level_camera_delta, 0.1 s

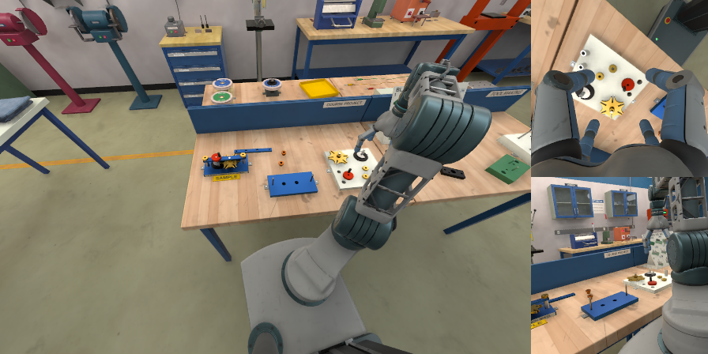R 430 488 496, 0 100 0, -100 0 6, 115, tips 0 -66 158, 69 0 158, 0 69 158, -69 0 158. Base. Camera 683, 0 80 60, 100 0 0

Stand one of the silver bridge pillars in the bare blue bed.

R544533504500516500481t500511500i489500500m500489500r511500500 B500500500
